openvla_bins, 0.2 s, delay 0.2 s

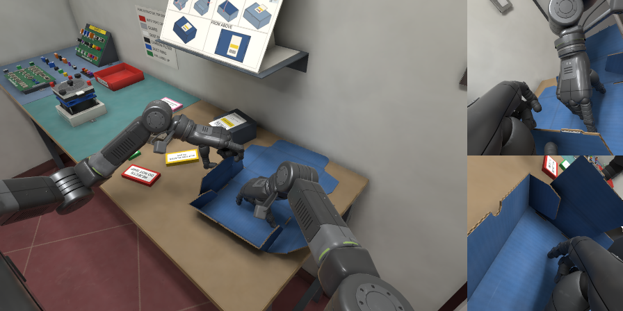R 58 156 794, 7 72 69, -75 -42 51, 73, tips 15 -15 122, 15 104 124, 6 44 74, -10 40 66, -22 39 60. L -17 26 780, 37 72 59, -93 26 28, 30, tips 17 -16 107, 16 -78 108, 6 -43 75, -10 -40 66, -22 -39 59. Base. Camera 643, -3 -77 -64

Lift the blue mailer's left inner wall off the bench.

128 128 128 128 128 128 154 128 128 128 128 128 128 128 128 128 128 128 128 128 128 128 109 113 135 128 128 128 73 128 128 128 128 128 128 128 128 128 128 128 128 128 128 128 128 128 128
